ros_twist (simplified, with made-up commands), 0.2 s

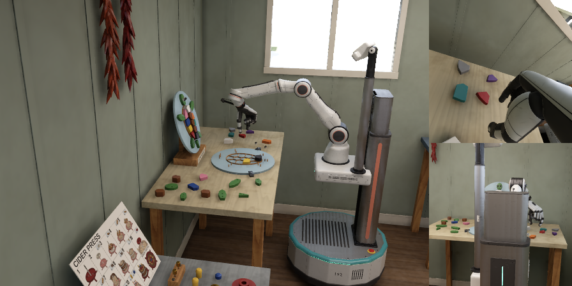R 658 -136 83, 0 1 -100, -47 -88 -1, 37, tips 21 26 176, 22 106 178, 9 62 105, -14 57 93, -31 56 85. Base. Camera 314 2677 1032, 18 -92 -35, -98 -19 1

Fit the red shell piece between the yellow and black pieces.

twist: {linear: {x: 0.065, y: -0.184, z: -0.039}, angular: {x: -0.01, y: 0.04, z: -1.04}}
gripper: {position: 0.037}
thumb: {thumb_x: 0.000, thumb_y: 0.000, thumb_z: 0.000}
index: {index_x: 0.000, index_y: 0.000, index_z: 0.000}
middle: {middle_x: 0.000, middle_y: 0.000, middle_z: 0.000}
ring: {ring_x: 0.000, ring_y: 0.000, ring_z: 0.000}
little: {little_x: 0.000, little_y: 0.000, little_z: 0.000}
cmd_vel: {linear: {x: 0.000, y: 0.000}, angular: {z: 0.00}}
